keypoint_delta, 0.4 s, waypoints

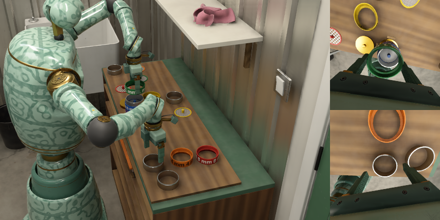R -47 996 1230, 0 100 -1, 53 -1 -85, 97. L -137 908 1590, 0 100 1, 29 1 -96, 88. Base. Camera 1076, 0 55 84, 100 0 0

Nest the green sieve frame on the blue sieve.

R500503499502500501502499500 L498514481496500510501501490 B500500500
